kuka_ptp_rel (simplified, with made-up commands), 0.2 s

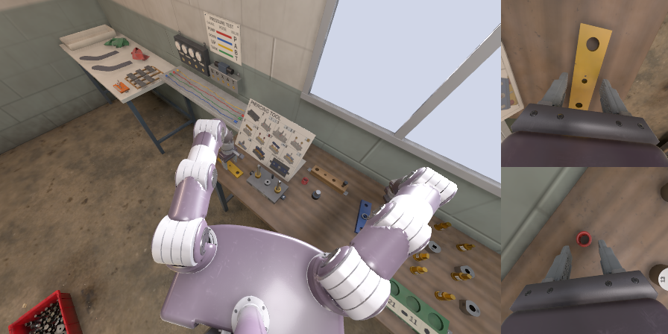R joints 39 83 -3 68 -60 17 -92, 484 -598 64, 15 -44 -88, -94 -34 1, 51. L joints 8 84 -6 68 0 34 49, 555 254 38, -1 0 -100, -84 55 1, 61. Torso joints 882. Base. Camera 13 13 895, 53 12 -84, 21 -98 0

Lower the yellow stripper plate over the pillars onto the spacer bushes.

R: PTP_REL {A1 0.03, A2 -0.19, A3 0.12, A4 0.18, A5 -0.27, A6 -0.07, A7 0.26}
